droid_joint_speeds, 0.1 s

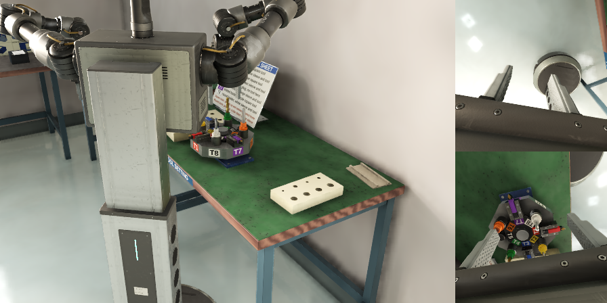R joints 117 29 -106 143 -70 12 -17, 354 -193 291, 0 0 -100, -65 76 0, 109. L joints 113 58 -121 118 -75 6 -34, 440 399 232, 0 0 -100, -3 -100 0, 58. Torso joints 815. Base. Camera -1268 -469 889, 88 14 -45, 16 -99 0

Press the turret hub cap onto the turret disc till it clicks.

done
